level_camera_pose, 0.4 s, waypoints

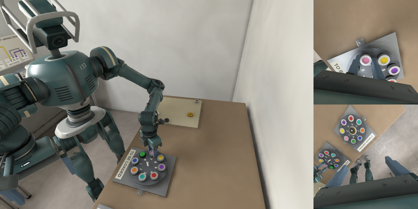R -317 378 229, 0 100 0, -78 0 -62, 110. L -75 629 517, 0 100 0, 58 0 -81, 32. Base. Camera 1542, -5 56 82, 100 9 0
R421594307500600500422500438110 L481657379500600500558500419032 B500500500

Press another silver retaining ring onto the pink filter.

L481657379500600500558500419042 B499500500
